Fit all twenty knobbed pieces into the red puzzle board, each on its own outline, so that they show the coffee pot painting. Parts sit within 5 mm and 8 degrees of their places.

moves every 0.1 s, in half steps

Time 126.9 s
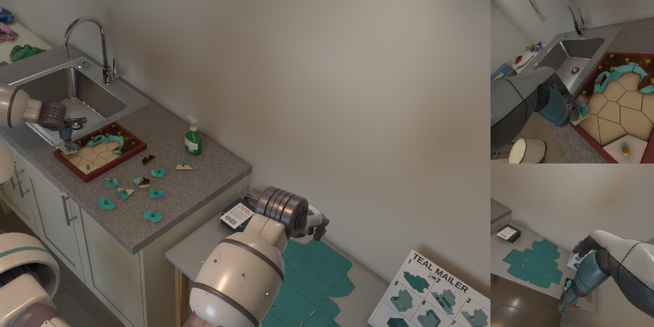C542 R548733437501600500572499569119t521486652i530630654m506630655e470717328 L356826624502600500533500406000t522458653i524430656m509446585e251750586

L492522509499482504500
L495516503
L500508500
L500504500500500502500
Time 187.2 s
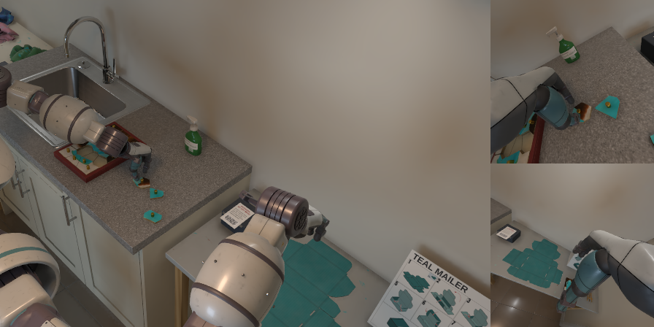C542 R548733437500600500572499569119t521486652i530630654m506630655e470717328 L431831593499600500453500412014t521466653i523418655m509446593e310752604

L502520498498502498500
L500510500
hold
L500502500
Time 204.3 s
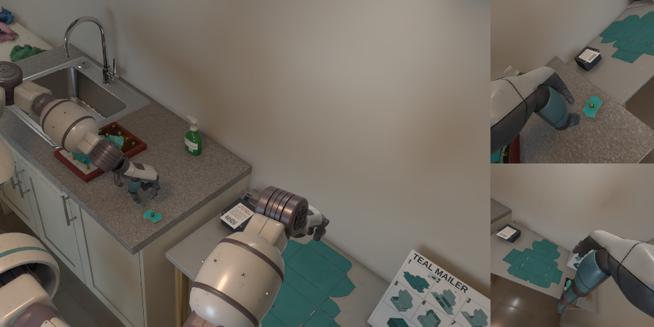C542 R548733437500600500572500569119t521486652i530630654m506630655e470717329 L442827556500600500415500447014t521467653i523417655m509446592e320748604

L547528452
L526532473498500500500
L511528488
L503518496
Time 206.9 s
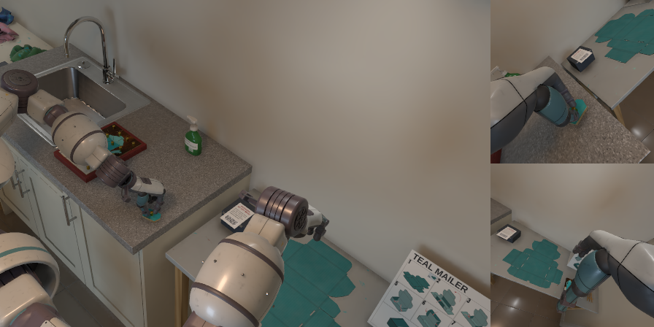C542 R548733437500600500572499569119t521486652i530630654m506630655e470718328 L446834551501600501415501448000t521459653i525430655m509446586e330754603

L471444531500522500500e429458506
L449452551500536500500e387464505
L431472569498548500500e359476500
L423492574498552500500e361484492
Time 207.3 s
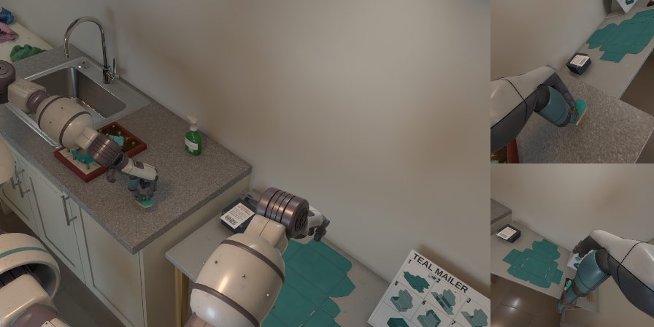C542 R548734436500600501572499569119t521486652i530630654m506630655e470718328 L437825561500600501405500469000t521459653i525430655m509446586e310747604

L428500573498550500500e380480486
L437500567498546500500e401476484
L442500564498544500500
L442500562500542502500
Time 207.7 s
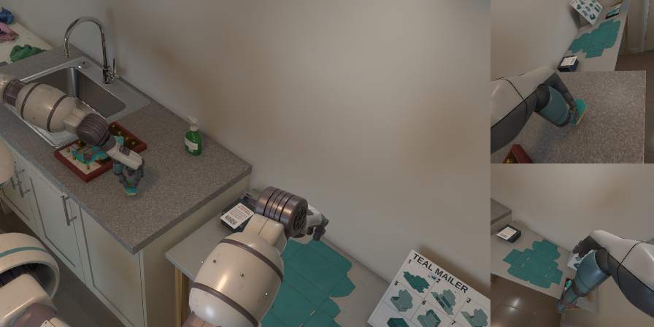C542 R548733437500600501572499569119t521486652i530630654m506630655e470718329 L423825575501600500400501503000t521459653i525430655m509446586e288743601

L440500561500542502500
L438502563500544502500
L438502565498546502500e456536487
L435502568498548502500e464540488
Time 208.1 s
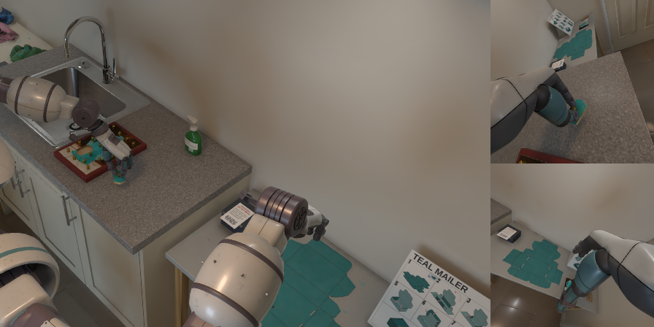C542 R547733437500600500572499569119t521486652i530630654m506630655e470718328 L411825588500600500406500534000t521459653i525430655m509446586e277748598

L428502573500552502500
L423506576500554502500
L425500576500554502500t501496499m500500499
L423502576500556502500e507504504
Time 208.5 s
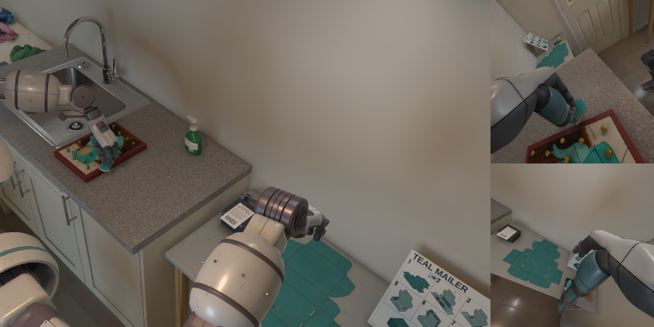C542 R548733437500600500572499569119t521486652i530630654m506630655e470717328 L396825603501600500425501567000t521459653i525430655m509446586e272753596

L423504576499556504500e517500508
L425502578499556504500e523500509
L425500578501556504500e529500510
L430504571501550504500e529500510
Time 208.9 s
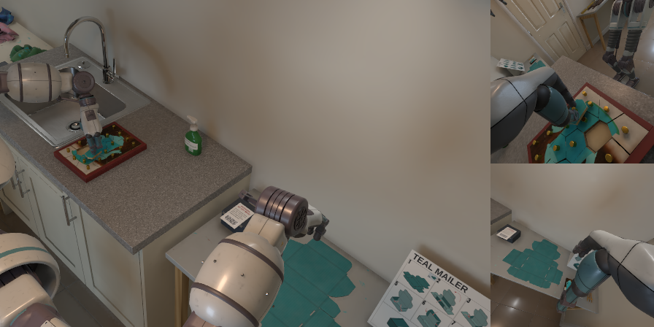C542 R548733437501600500572499569119t521486652i530630654m506630655e470718328 L380824619501600500457501590000t521459653i525430655m509446585e274753597

L441514557501542504500e527502510
L457520540501532504500
L475522523501520504500
L490522510
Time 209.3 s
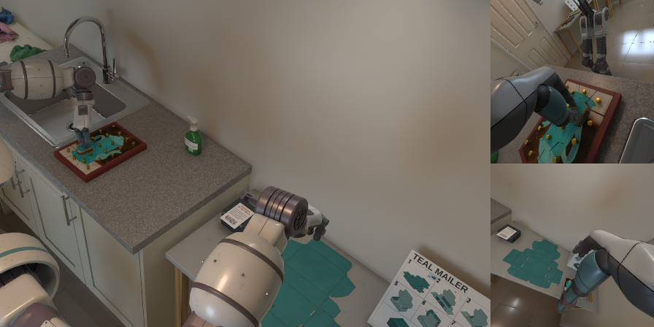C542 R548733437501600500572499569119t521486652i530630654m506630655e470718328 L371828629500600500479501598000t521459653i525430655m509446585e278754599

L497514504
hold
L498502500
hold
hold
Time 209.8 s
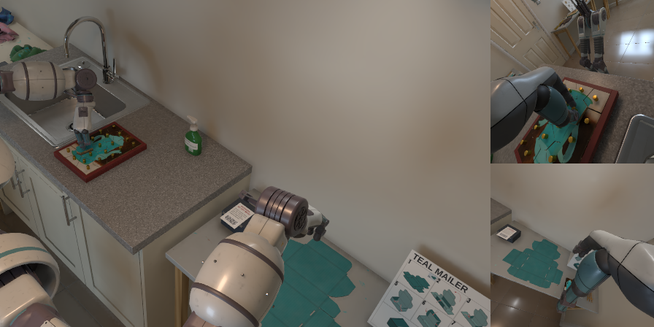C542 R548733437500600500572499569119t521486652i530630654m506630655e470718329 L370830629499600500480500598000t521459653i525430655m509446585e279754599

hold
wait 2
L502502498498500500500
L503502496
L502504498
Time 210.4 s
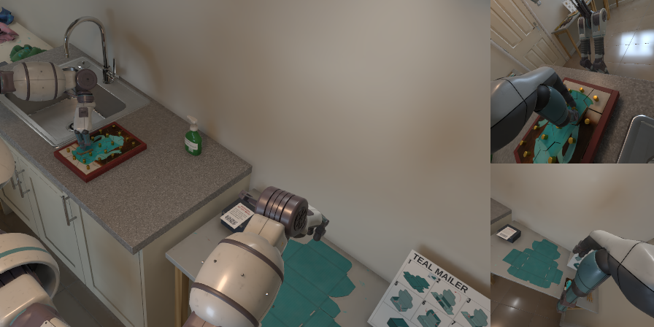C542 R548733437500600500572499569119t521486652i530630654m506630655e470718328 L371830629499600499480501598000t521459653i525430655m509446585e279755599

L500506500
L500510500
L500508500
L500506500
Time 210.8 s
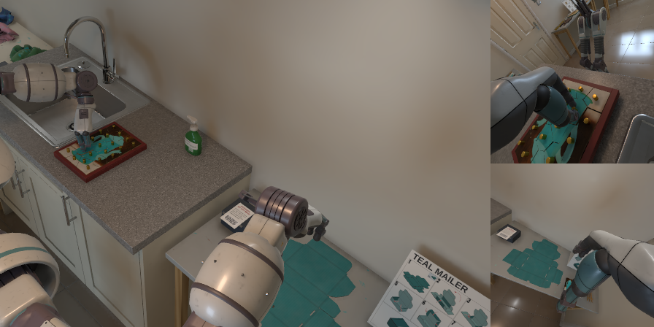C542 R548733437500600500572499569119t521486652i530630654m506630655e470718329 L371832629499600499480501598000t521459653i525430655m509446585e279755599

L500506500
L500506500
hold
L500502500
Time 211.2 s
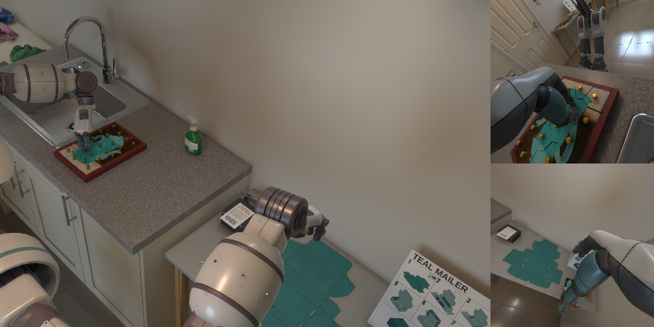C542 R548733437500600500572499569119t521486652i530630654m506630655e470718329 L371833629499600499480501598000t521459653i525430655m509446585e280755599

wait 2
Lt501498500i500502500
Lt500499500i500499500
Lt500501500
hold
Lt500501500i500498500
Lt500502500
L500494500t500506500i499493500
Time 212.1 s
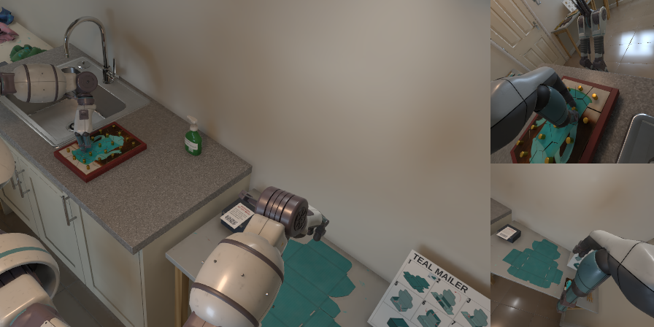C542 R548733437500600500572499569119t521486652i530630654m506630655e470718329 L371833629499600499480501598002t521460653i525429655m509446585e280755599

L500484500t500510500i498487500m500500504
L500464500t500508500m500500506
L500444498t500503500i499494500m500500503e496478499
L499426494t500498500m500500503
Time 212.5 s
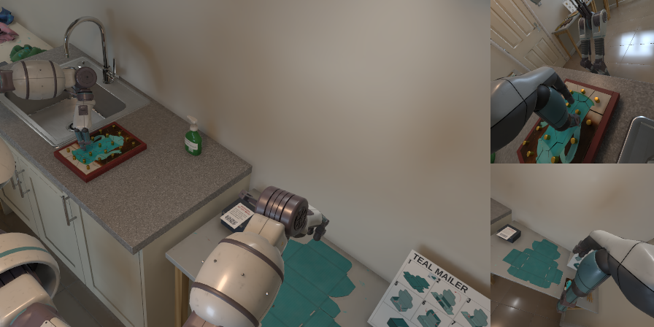C542 R548733437500600500572499569119t521486652i530630654m506630655e470718329 L371826629499600499480501598017t521469653i523417655m509446590e279753599

L499416485i500501500m500500503
L497418477
L496418469
L495426456e475482491
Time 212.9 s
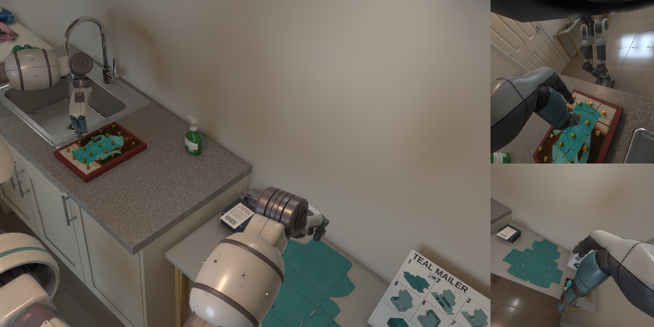C542 R548733437500600500572499569119t521486652i530630654m506630655e470718328 L370809624499600500480500598014t521467653i523418655m509446593e274749597

L495432446e472482488
L494448442e472484488
L493462443
L496482452
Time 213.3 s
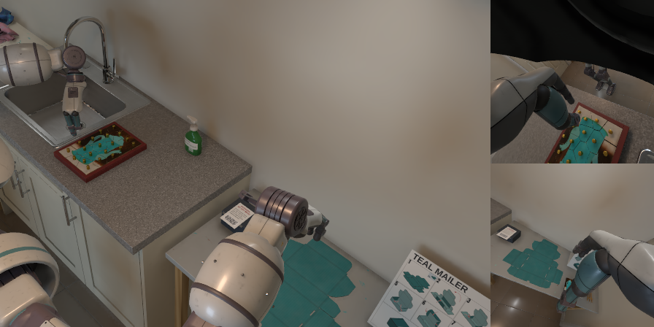C542 R548733437500600500572500569119t521486652i530630654m506630655e470717328 L369797612499600500480500598014t521467653i523418655m509446593e268746595

L497488465
L499496477
L499500487
L499500494
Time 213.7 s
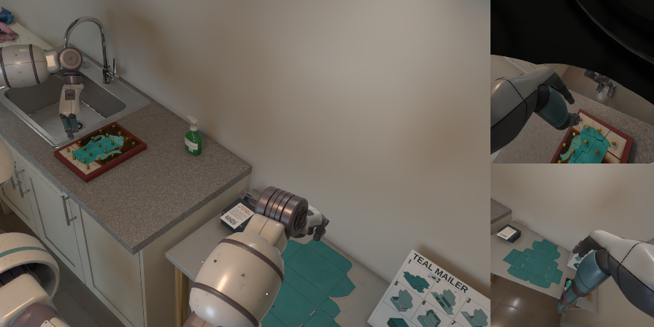C542 R548733437500600500572499569119t521486652i530630654m506630655e470717328 L368796607499600500480500598014t521467653i523418655m509446593e266746594

hold
hold
L500500500
hold
